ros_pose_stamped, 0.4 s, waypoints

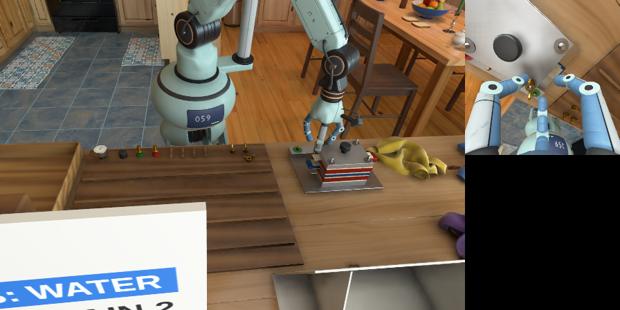R 440 223 119, -1 1 -100, -15 -99 0, 45, tips 0 -33 148, 25 15 147, -25 14 147. Base. Camera 1040 -330 681, -70 32 -63, 38 92 5
pose: {position: {x: 0.4399, y: 0.2233, z: 0.1190}, orientation: {x: -0.997, y: 0.074, z: 0.004, w: 0.002}}
gripper: {position: 0.0447}
thumb: {thumb_x: 0.0000, thumb_y: -0.0329, thumb_z: 0.1475}
index: {index_x: 0.0252, index_y: 0.0149, index_z: 0.1466}
middle: {middle_x: -0.0251, middle_y: 0.0145, middle_z: 0.1467}
base: {forward: 0.0000, left: 0.0000, turn_left: 0.000}

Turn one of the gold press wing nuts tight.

pose: {position: {x: 0.4304, y: 0.1992, z: 0.1187}, orientation: {x: -0.997, y: 0.076, z: 0.002, w: 0.002}}
gripper: {position: 0.0434}
thumb: {thumb_x: 0.0000, thumb_y: -0.0304, thumb_z: 0.1470}
index: {index_x: 0.0258, index_y: 0.0150, index_z: 0.1463}
middle: {middle_x: -0.0253, middle_y: 0.0142, middle_z: 0.1467}
base: {forward: -0.0001, left: -0.0002, turn_left: 0.000}
